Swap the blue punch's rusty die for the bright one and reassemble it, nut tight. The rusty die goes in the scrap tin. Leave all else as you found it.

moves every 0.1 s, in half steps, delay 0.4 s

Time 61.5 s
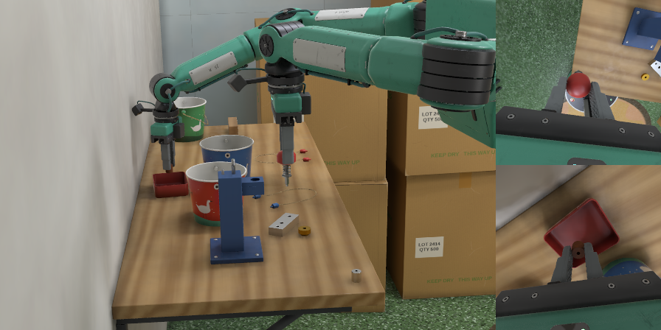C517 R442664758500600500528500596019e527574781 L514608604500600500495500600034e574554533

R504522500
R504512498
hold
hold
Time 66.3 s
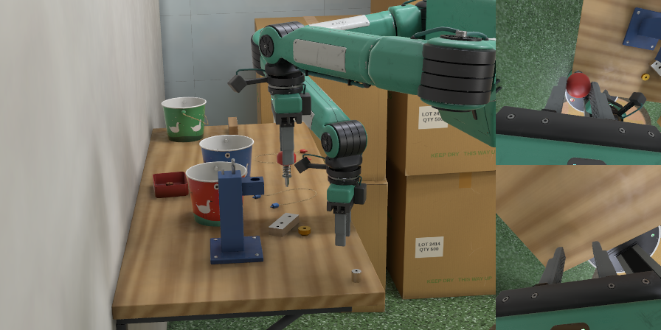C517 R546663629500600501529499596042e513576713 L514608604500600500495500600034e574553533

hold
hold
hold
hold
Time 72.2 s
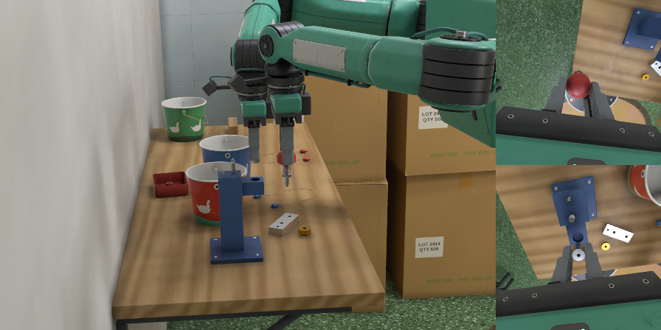C517 R500625657500600500494500600018e514554749 L514608604500600500495500600034e574553533

R502516504495500494500
R504532504491500489500
R502538504489500487500
R502532502489500489500
R504524500
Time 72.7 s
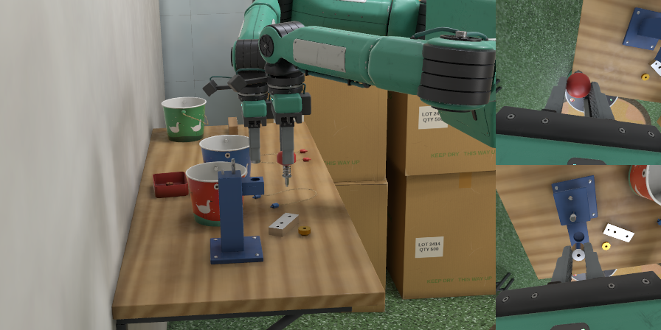C517 R500625657500600500494500600018e514555749 L514608604500600500495500600034e574553533

R502514500e500504498
R500506502
R498502504
R496498504
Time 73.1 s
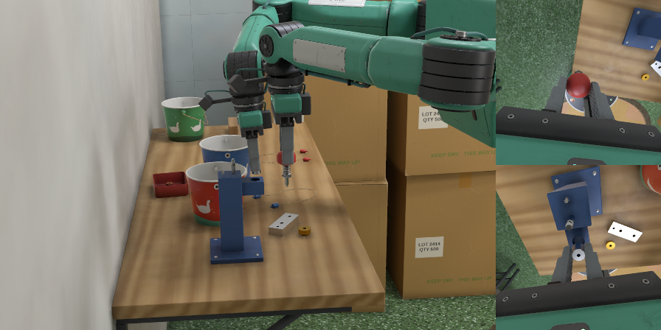C517 R501633657509599492494508599018e514561752 L514608604500600500495500600034e574553532

R496502504
R500504502505500506500
R504508502509500511500
R506512499511500513500
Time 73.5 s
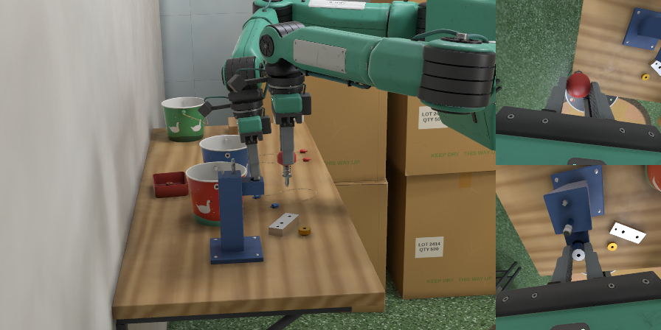C517 R500634657509599492494508599018e514561752 L514608604500600500495500600034e574554533

R506514501511500511500
R506508501
hold
R504500502502500500500
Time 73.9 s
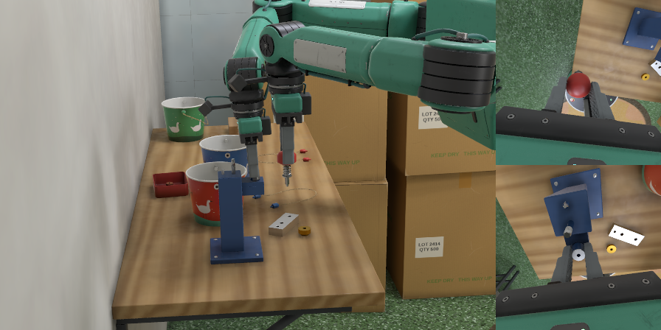C517 R500635657504600496494505600018e514560749 L514608604500600500495500600034e574554533

hold
hold
R504500502500500500513
hold
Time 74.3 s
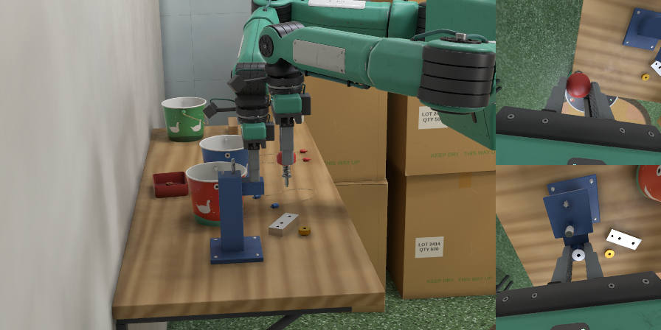C517 R500637657500600499494501600018e514559748 L514608604500600500495500600034e574554533

hold
hold
R504498500
R504492500
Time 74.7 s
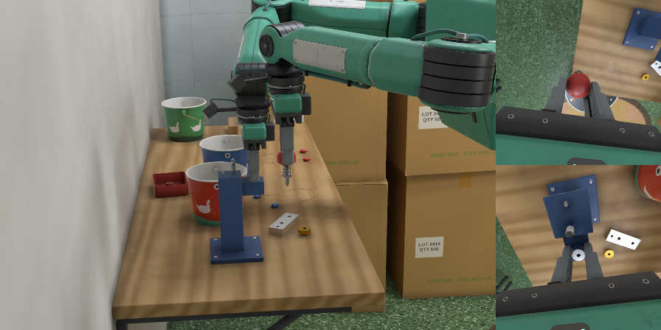C517 R500637657500600500494500600030e514559747 L514608604500600500495500600034e574554533

R504484500
R502472502
R507464505500500500540
R532468519500506500540
R560484536500512500540
